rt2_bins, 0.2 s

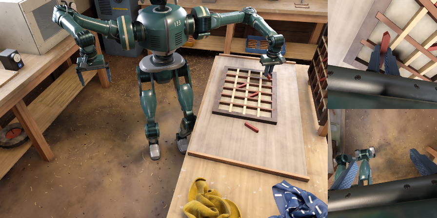R 370 -387 1070, 0 0 -100, 0 -100 0, 110. L 287 558 882, 0 1 -100, -13 -99 -1, 11. Base. Camera 1356 -236 1715, -74 12 -67, 20 98 -5

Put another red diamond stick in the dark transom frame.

0 128 128 128 128 128 128 0 141 96 125 129 128 156 255 128 128 128
